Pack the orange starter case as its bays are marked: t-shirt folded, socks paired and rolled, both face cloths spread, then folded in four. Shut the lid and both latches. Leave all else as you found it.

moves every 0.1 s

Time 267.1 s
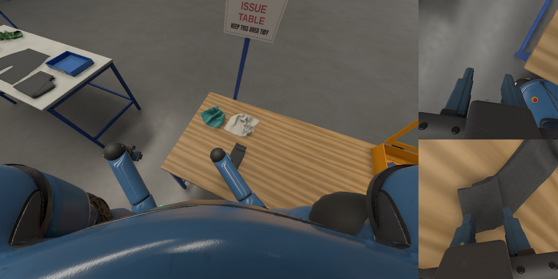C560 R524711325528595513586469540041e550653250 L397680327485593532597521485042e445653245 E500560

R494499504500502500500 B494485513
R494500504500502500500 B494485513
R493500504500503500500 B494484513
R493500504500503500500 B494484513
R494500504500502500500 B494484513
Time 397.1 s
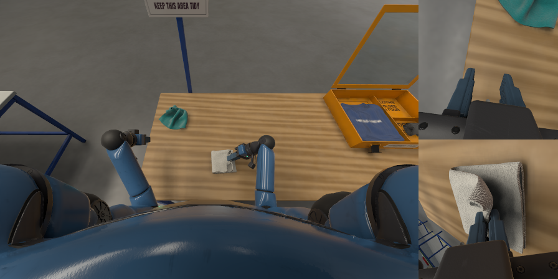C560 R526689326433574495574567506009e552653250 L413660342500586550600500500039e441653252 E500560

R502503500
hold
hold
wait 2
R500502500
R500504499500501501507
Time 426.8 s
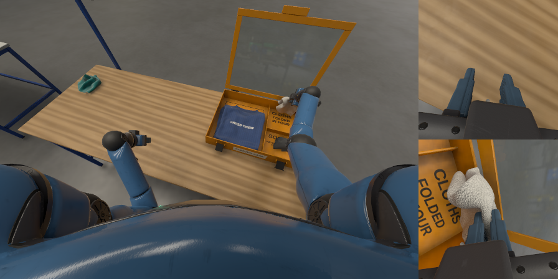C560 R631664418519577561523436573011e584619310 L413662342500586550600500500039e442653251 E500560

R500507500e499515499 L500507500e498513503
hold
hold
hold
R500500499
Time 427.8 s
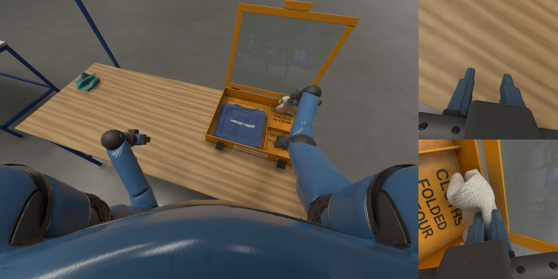C560 R631664417519577561524436573011e584619310 L413660342500586550600500500039e441653252 E500560

R499516497498501500500
R498515496498500500500
R498514494
R498515492499500500500
R497514490498500500500
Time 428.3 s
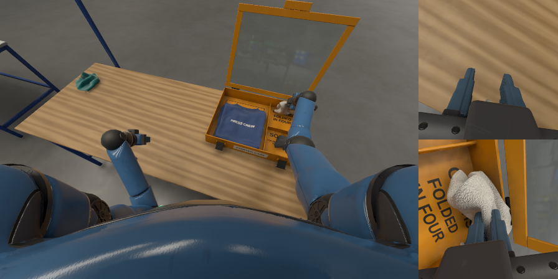C560 R630673415519579558525439575011e583620309 L413660342500586550600500500039e441653252 E500560

R496514489498499501500
R496513488498499501500
R496512487
R496512488498500500500
R496511488
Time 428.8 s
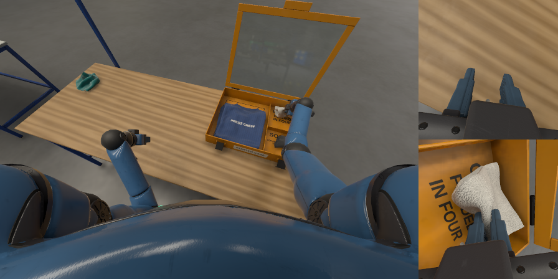C560 R628680408518581555525442577011e581626305 L413660342500586550600500500039e441653252 E500560

R496510488498500501500
R496510488498500501500
R497509489498500500500
R496509489498500500500
R496508489498500501500
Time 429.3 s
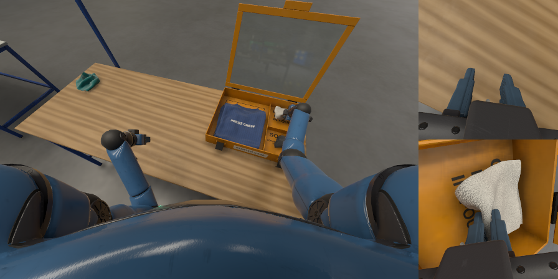C560 R626685403518583553526444579011e579631300 L413660342500586550600500500039e441653252 E500560

R496508489498499501500
R497507490498499501500
R497507490498500501500
R496508490498500501500
R497507490497500500500
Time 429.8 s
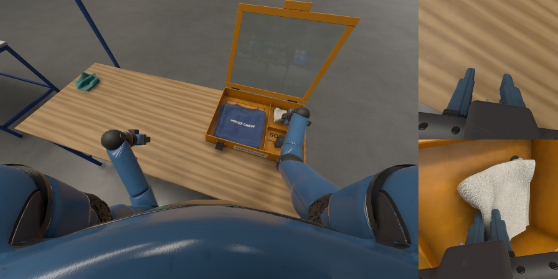C560 R624689397516585550526447581011e578634296 L413660342500586550600500500039e441653252 E500560

R497507490497500500500
R497506492498500501500
R498503495498500501500
hold
hold
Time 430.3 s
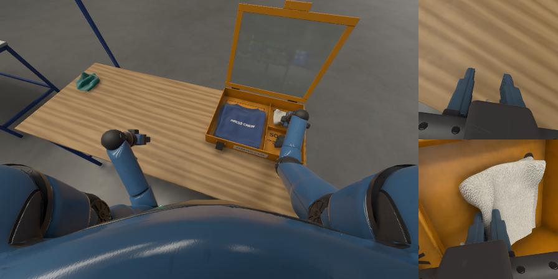C560 R623692393516587548527450582011e577635295 L413660342500586550600500500039e441653252 E500560

R500500500500500500510
R500500500500500500504
R500500499500500500515
hold
R500499498500499500511
R499498497
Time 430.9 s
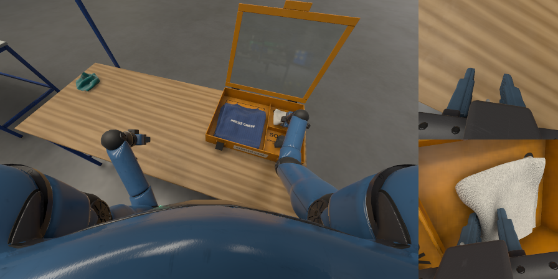C560 R623692393516586548527450582027e577636294 L413660342500586550600500500039e441653252 E500560

R499498497
R499496495
R498493492
R497491490
R497489490500500501504
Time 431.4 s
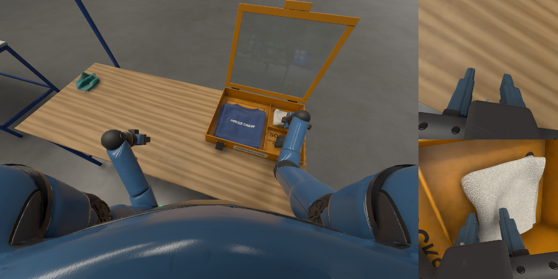C560 R622689389515586548526450582033e575638290 L413660342500586550600500500039e441653252 E500560

R497485492499500501500
R497483494498500500506
R496480495
R495477496498500501508
R495476496
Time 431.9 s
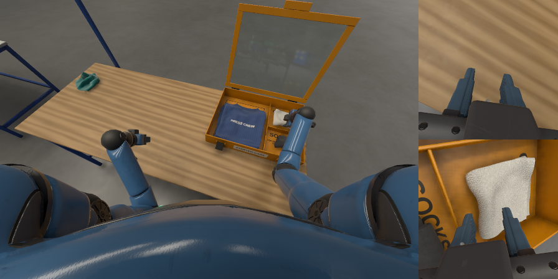C560 R620679386515588546527452584041e574640289 L413660342500586550600500500039e441653252 E500560

R494476496
R492478495499500500500
R490479496
R487480496
R485481495
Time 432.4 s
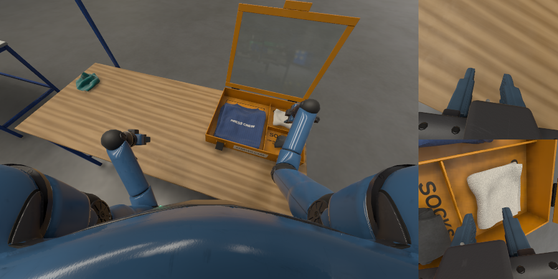C560 R615667383514588545527453584041e573640289 L413660342500586550600500500039e441653252 E500560

R483482495
R482484495
R488490497
hold
hold
